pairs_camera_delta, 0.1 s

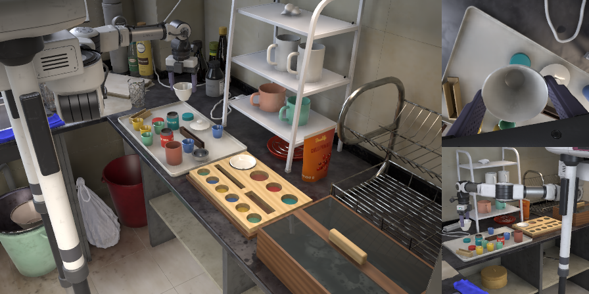R -145 -229 1654, 1 86 51, 96 12 -23, 77. Base. Camera 784, -1 -86 -51

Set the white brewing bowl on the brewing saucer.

position x=+27 y=+19 z=-44 rotation rx=-0.3 ry=+0.1 rz=+0.0 grip=-10 | base forward=+0 left=+0 turn_left=+0.0
